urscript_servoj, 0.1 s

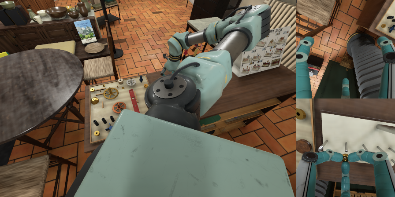R joints 72 121 -105 103 -106 68 -55, 98 -656 109, -1 0 -100, -96 -29 1, 12, tips 0 -15 132, 12 7 132, -11 6 132. L joints 112 20 -93 91 -107 115 -57, 488 56 374, 0 0 -100, 0 -100 0, 142, tips 0 82 147, 71 -41 147, -71 -41 147. Torso joints 387. Base. Head -71 53. Camera 48 -73 653, 19 -57 -80, -95 -33 0
servoj([1.2616, 2.1080, -1.8394, 1.7978, -1.8572, 1.1953, -0.9633]) # right
rq_move(233) # right
set_thumb([0.000, -0.015, 0.132]) # right
set_index([0.012, 0.007, 0.132]) # right
set_middle([-0.011, 0.006, 0.132]) # right
servoj([1.9566, 0.3432, -1.6286, 1.5827, -1.8737, 2.0092, -0.9951]) # left
rq_move(0) # left
set_thumb([0.000, 0.082, 0.147]) # left
set_index([0.071, -0.041, 0.147]) # left
set_middle([-0.071, -0.041, 0.147]) # left
set_torso([0.387])
set_base([0.000, 0.000, 0.0000])
set_head([-1.2390, 0.9248])

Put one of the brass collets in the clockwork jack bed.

servoj([1.2736, 2.0959, -1.8715, 1.7814, -1.8551, 1.1708, -0.9591]) # right
rq_move(255) # right
set_thumb([0.000, -0.011, 0.129]) # right
set_index([0.007, 0.003, 0.128]) # right
set_middle([-0.007, 0.002, 0.129]) # right
set_base([0.000, 0.000, 0.0001])
